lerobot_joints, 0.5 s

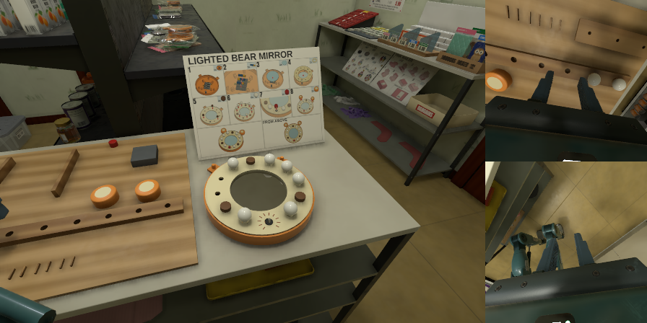R joints 124 80 -109 131 -76 98 54, 316 -315 158, 0 0 -100, -6 -100 0, 30. L joints 102 115 -93 109 -91 99 25, 234 565 101, 0 -1 -100, -51 86 -1, 44. Torso joints 313. Base. Head 17 39. Camera 111 25 452, 74 23 -63, 30 -96 0
{"right_j1.pos": 124.3, "right_j2.pos": 80.2, "right_j3.pos": -109.2, "right_j4.pos": 130.6, "right_j5.pos": -76.1, "right_j6.pos": 97.7, "right_j7.pos": 54.1, "right_grip.pos": 27, "left_j1.pos": 102.1, "left_j2.pos": 114.7, "left_j3.pos": -93.2, "left_j4.pos": 109.1, "left_j5.pos": -91.5, "left_j6.pos": 99.1, "left_j7.pos": 25.0, "left_grip.pos": 40, "t1.pos": 312.6, "forward.pos": 0.0, "left.pos": 0.0, "turn_left.pos": 0.0, "pan.pos": 17.2, "tilt.pos": 39.1}

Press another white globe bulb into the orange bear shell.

{"right_j1.pos": 124.2, "right_j2.pos": 80.2, "right_j3.pos": -109.3, "right_j4.pos": 130.7, "right_j5.pos": -76.2, "right_j6.pos": 97.6, "right_j7.pos": 54.1, "right_grip.pos": 27, "left_j1.pos": 99.5, "left_j2.pos": 116.5, "left_j3.pos": -93.8, "left_j4.pos": 97.3, "left_j5.pos": -93.5, "left_j6.pos": 95.1, "left_j7.pos": 11.4, "left_grip.pos": 40, "t1.pos": 312.6, "forward.pos": 0.0, "left.pos": 0.0, "turn_left.pos": 0.0, "pan.pos": 17.2, "tilt.pos": 39.1}
